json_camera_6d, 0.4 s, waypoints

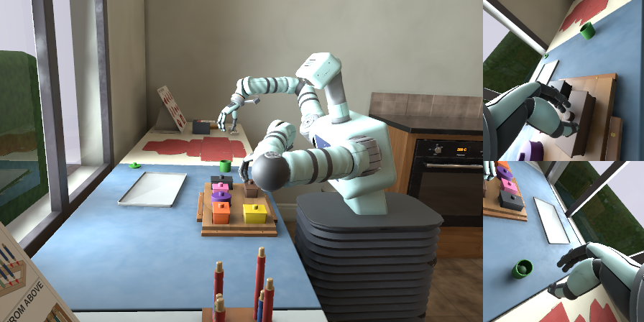R -57 -138 1548, -5 96 26, -82 11 -56, 32, tips 13 17 105, 20 61 106, 6 62 105. L 32 64 1222, -9 96 25, 85 20 -48, 27, tips 12 -18 105, 20 -57 105, 6 -58 106. Base. Camera 1247, 5 -96 -26
{"right": {"position": [-0.057, -0.138, 1.548], "rotation": [0.565, 0.241, -0.789, -0.823, 0.106, -0.558], "gripper": 0.032, "thumb": [0.013, 0.017, 0.105], "index": [0.020, 0.061, 0.106], "middle": [0.006, 0.062, 0.105]}, "left": {"position": [0.032, 0.064, 1.222], "rotation": [0.514, -0.169, 0.841, 0.853, 0.201, -0.481], "gripper": 0.027, "thumb": [0.012, -0.018, 0.105], "index": [0.020, -0.057, 0.105], "middle": [0.006, -0.058, 0.106]}, "base": [0.000, 0.000, 0.000]}

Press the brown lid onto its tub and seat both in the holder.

{"right": {"position": [-0.091, -0.127, 1.566], "rotation": [0.572, 0.239, -0.784, -0.818, 0.109, -0.564], "gripper": 0.032, "thumb": [0.013, 0.017, 0.105], "index": [0.020, 0.061, 0.106], "middle": [0.006, 0.061, 0.105]}, "left": {"position": [0.030, 0.046, 1.198], "rotation": [0.507, -0.174, 0.844, 0.858, 0.198, -0.474], "gripper": 0.033, "thumb": [0.012, -0.015, 0.105], "index": [0.020, -0.061, 0.105], "middle": [0.006, -0.062, 0.106]}, "base": [0.000, 0.000, 0.000]}
